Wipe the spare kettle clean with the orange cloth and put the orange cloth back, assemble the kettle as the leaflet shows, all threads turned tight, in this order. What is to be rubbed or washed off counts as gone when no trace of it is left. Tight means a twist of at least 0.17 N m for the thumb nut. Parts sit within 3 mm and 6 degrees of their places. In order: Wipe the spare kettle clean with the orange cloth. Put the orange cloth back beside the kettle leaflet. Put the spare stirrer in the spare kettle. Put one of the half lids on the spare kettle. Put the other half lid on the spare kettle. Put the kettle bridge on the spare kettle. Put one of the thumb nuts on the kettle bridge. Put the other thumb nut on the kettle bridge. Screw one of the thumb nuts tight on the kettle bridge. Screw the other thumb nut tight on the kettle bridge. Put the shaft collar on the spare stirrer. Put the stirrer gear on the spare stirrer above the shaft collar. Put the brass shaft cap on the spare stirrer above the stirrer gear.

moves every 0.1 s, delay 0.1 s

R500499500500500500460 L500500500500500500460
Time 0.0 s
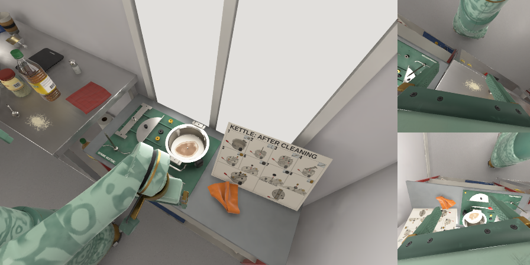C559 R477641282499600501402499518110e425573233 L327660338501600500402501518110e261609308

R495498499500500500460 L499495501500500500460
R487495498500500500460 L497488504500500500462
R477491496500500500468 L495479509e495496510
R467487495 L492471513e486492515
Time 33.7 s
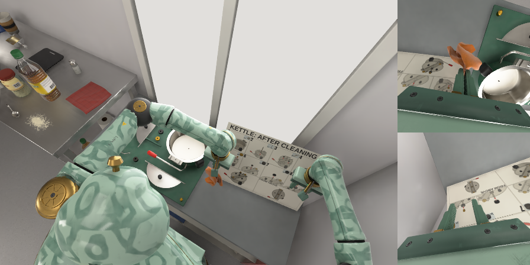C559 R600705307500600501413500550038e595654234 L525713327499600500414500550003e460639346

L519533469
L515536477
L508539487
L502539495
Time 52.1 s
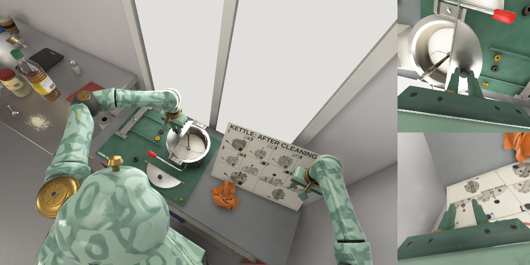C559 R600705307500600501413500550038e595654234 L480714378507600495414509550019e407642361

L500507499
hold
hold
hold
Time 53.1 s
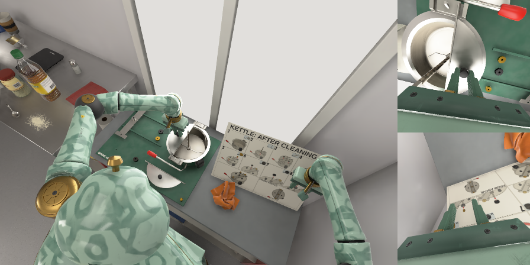C559 R600706307500600501413500550038e595654234 L480719378507600495414509551019e408645361

L500503500500500500504
L500501500
L499500500
L497500500
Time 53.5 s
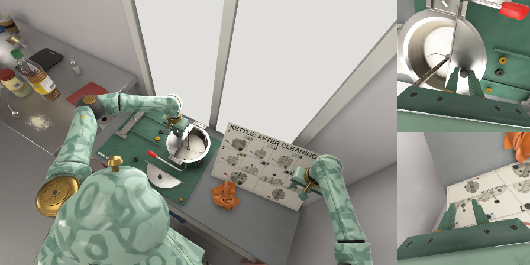C559 R600705307500600501413500550038e595654234 L480720378507600495414509550023e408646361

L497500500
L498500501
hold
L498500500
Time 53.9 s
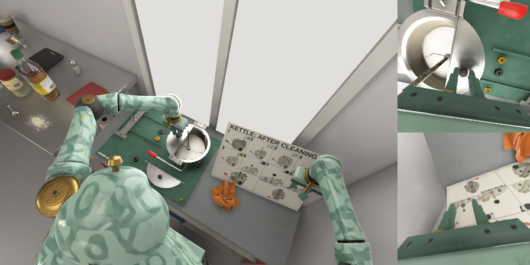C559 R600705307500600501413500550038e595654234 L479720378508600495414509551023e407646361

L498500500
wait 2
L499499500500500500507
L500498500
L500491499
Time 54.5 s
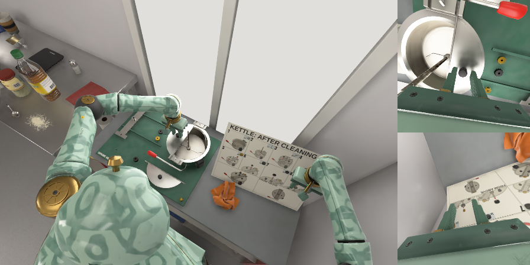C559 R600705307500600501413500550038e595654234 L479720378508600495414509550030e407646361

L500483497
L496481490500503500500
L492483482500508500512
L488488475501516501500
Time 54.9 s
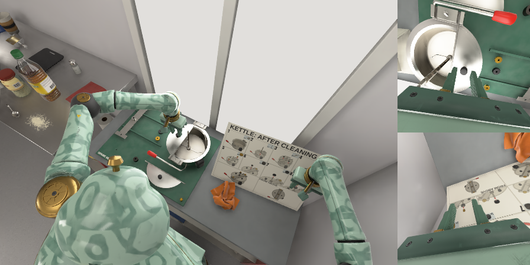C559 R600705307500600501413500550038e595654234 L477712374508600495417509555042e404642360

L485492471501523501500
L484497468500529501500
L483501466500532501500
L483506466499533502500
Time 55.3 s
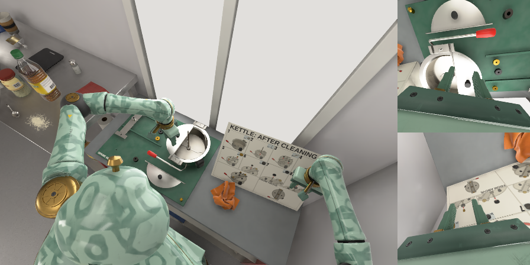C559 R600705307500600501413500550038e595654234 L470711360504600494446507584042e396642359

L484509466499534502500
L485512467499534501500
L486514467498533501500
L488516468497533500500
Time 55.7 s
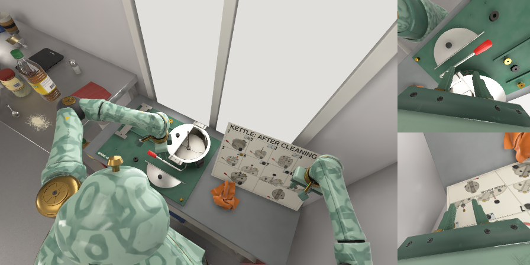C559 R600705307500600501413500550038e595654234 L463716346499600492495508600042e393646358

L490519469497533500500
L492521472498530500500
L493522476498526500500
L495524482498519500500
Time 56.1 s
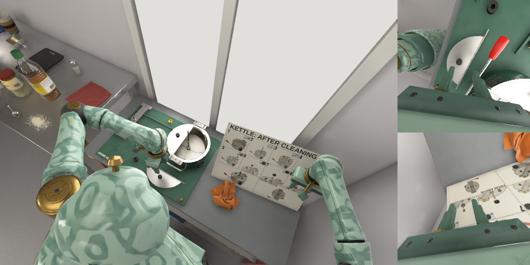C559 R600705307500600501413500550038e595654234 L459725334495599490540511591042e394653358

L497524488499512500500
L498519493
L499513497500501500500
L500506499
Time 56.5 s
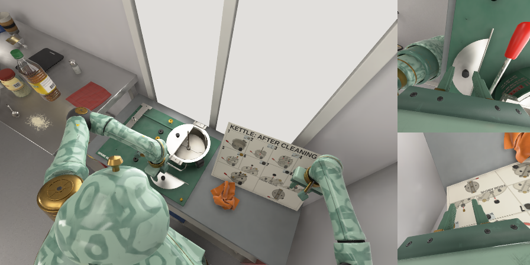C559 R600705307500600501413500550038e595654234 L459734330493599489550512586042e395659357

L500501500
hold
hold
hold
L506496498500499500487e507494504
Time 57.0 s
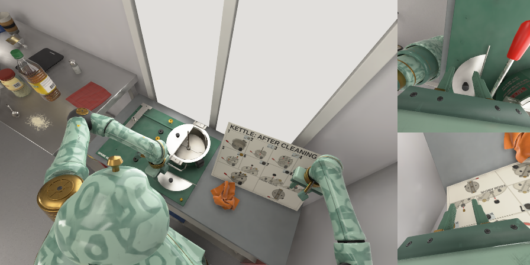C559 R600705307500600501413500550038e595654234 L459734330493599489550512586037e395659357

L512492497500498499500e513495504
L519491495501496499500e519496505
L523493494502495499500e524498505
L521498494502496499500
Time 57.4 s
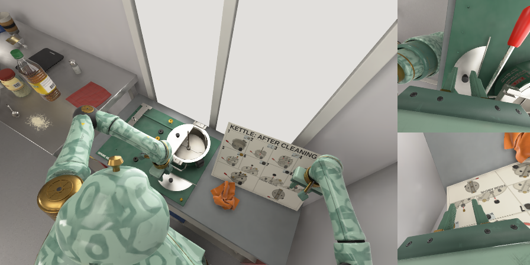C559 R600705307500600501413500550038e596654234 L467731328495599491545510589029e403657359

L517504495501497499500
L509507497
L503507498
L501505500
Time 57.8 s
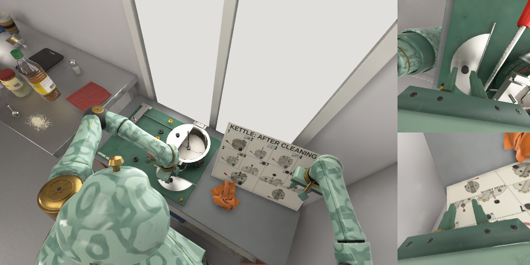C559 R600705307500600501413500550038e596654234 L471734327496600491543510590029e409660359

L500501500
hold
hold
hold
L501506500
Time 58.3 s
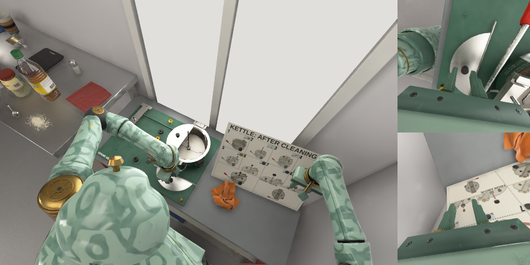C559 R600705307500600501413500550038e596654234 L471734327496600491543509590029e409660359

L503511499500501500500
L502511499
L501508500
L500505500
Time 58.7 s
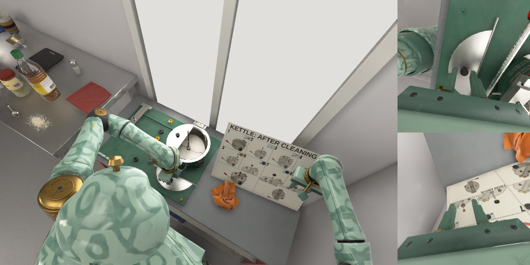C559 R600705307500600501413500550038e596654234 L472738327496600491544510589029e410663359

L500503500500500500500
hold
hold
L499500499500500500471
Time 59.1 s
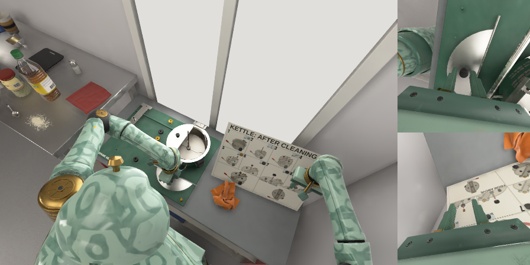C559 R600705307500600501413500550038e596654234 L472739327496600491544510589029e410663359

hold
hold
L500500500
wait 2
L499492499
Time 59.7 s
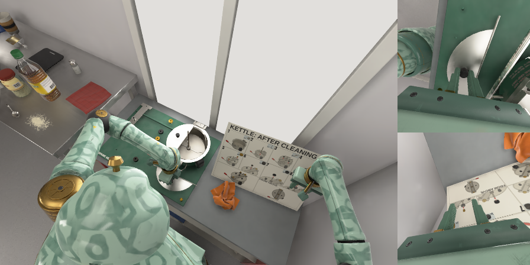C559 R600705307500600501413500550038e596654234 L472739327496600491544510589019e410664359

L499484497500499500500
L497476492500496501500
L495469487501491501500
L496464487502484502500
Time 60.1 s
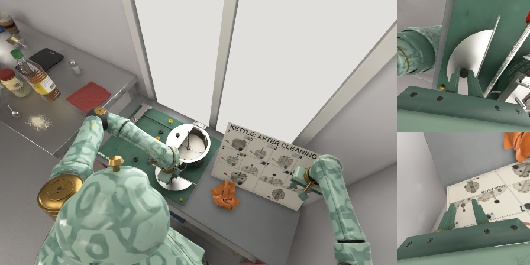C559 R600705307500600501413500550038e596654234 L471731325496600491539510591019e410657360

L499462489503479502500
L506465497503477502500
L513469506502476502500
L521475516503474502500
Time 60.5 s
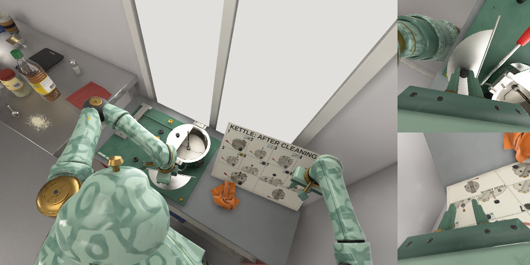C559 R600705307500600501413500550038e596654234 L473714323495600495504506600019e414644361

L527479525504471502500
L530484530504470502500
L531489533505469501500
L530494534505469500500
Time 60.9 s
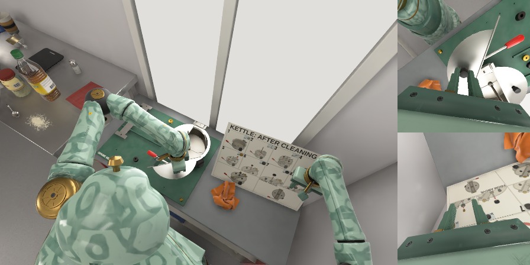C559 R600705307500600501413500550038e596654234 L484708333493600498464500593019e423635360

L529498535505469500500
L528501537506470500500
L526505537506472500500
L522508535504479499500
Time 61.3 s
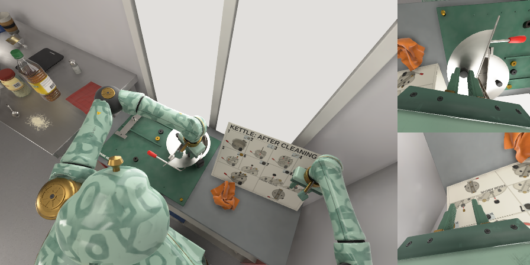C559 R600705307500600501413500550038e596654234 L499708351492600502422492562019e433633358

L517510531503486499500
L510511523502493499500
L505510515
L502508508501500500500
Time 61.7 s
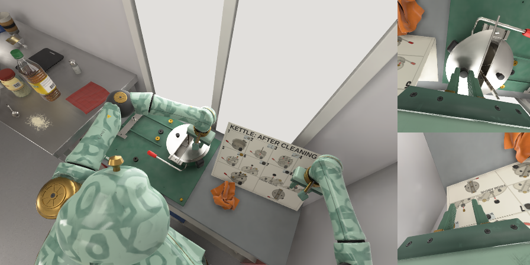C559 R600705307500600501413500550038e596654234 L504712361493600503414492551019e438637357

L500507502
hold
hold
L500499499
